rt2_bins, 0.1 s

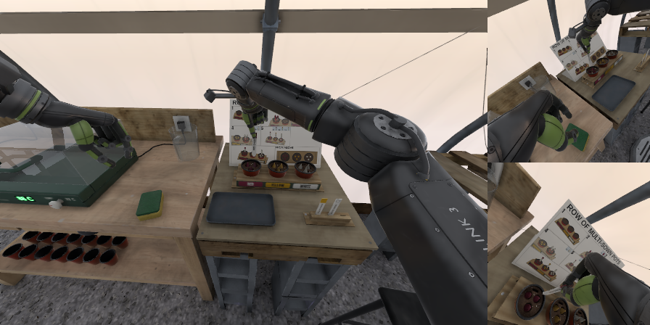R 647 -1 205, 4 -18 -98, 99 -11 7, 0, tips 15 39 124, 17 50 125, 6 45 63, -10 43 56, -22 42 51. L 403 307 252, -10 -24 -97, -94 34 1, 12, tips 15 -28 124, 15 -66 125, 6 -43 75, -10 -40 66, -21 -39 60. Base. Camera 113 6 461, 81 4 -59, 6 -100 0

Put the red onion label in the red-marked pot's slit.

0 130 130 124 128 128 128 254 128 128 128 128 128 128 128 128 128 128 128 128 128 128 128 128 128 128 128 128 128 223 128 128 128 128 128 128 128 128 128 128 128 128 128 128 128 128 128 128
